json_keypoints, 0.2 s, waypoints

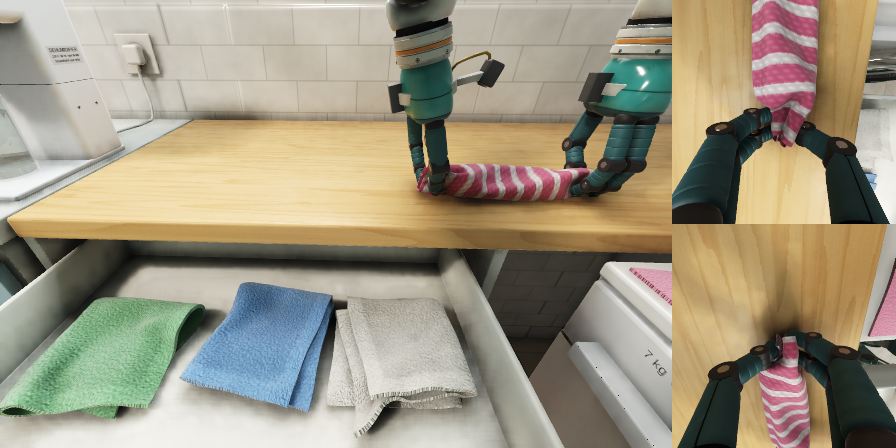R 556 -337 899, -3 0 -100, -100 5 3, 8, tips 0 -13 146, 12 12 147, -12 13 147. L 561 -134 901, 3 -25 -97, -100 3 -4, 7, tips 0 10 146, 12 -14 147, -12 -13 147. Base. Head 0 33. Camera 197 0 1063, 84 0 -54, 0 -100 0
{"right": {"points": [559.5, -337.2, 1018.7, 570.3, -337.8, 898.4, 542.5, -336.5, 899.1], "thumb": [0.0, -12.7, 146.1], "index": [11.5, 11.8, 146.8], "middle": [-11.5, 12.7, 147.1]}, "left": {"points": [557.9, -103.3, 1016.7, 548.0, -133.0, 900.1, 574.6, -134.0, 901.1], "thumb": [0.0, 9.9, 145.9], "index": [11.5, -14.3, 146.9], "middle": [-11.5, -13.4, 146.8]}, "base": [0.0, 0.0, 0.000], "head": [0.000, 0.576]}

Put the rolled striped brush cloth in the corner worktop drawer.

{"right": {"points": [559.6, -337.2, 1018.6, 566.5, -337.6, 898.4, 546.5, -336.7, 898.9], "thumb": [0.0, -5.7, 146.1], "index": [11.5, 5.8, 146.9], "middle": [-11.5, 6.7, 147.1]}, "left": {"points": [558.0, -103.3, 1016.6, 551.4, -133.2, 900.1, 571.3, -133.8, 900.9], "thumb": [0.0, 3.9, 145.9], "index": [11.5, -8.3, 147.0], "middle": [-11.5, -8.4, 146.8]}, "base": [-0.1, 0.0, 0.000]}
